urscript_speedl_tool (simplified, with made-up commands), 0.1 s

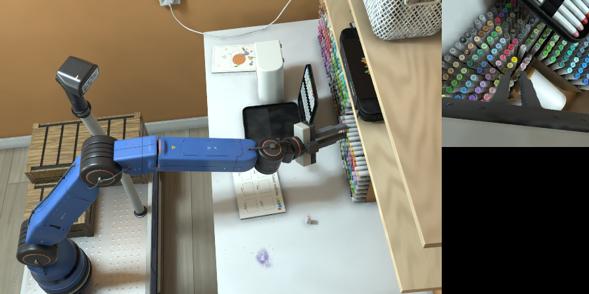R 246 1380 1019, 87 22 44, -1 -88 47, 21. Camera 1544, -8 81 58, 99 10 0

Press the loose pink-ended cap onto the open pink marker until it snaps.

speedl(in_tool([0.000, 0.000, 0.000, 0.00, 0.00, 0.00]), a=5)
rq_move(200)
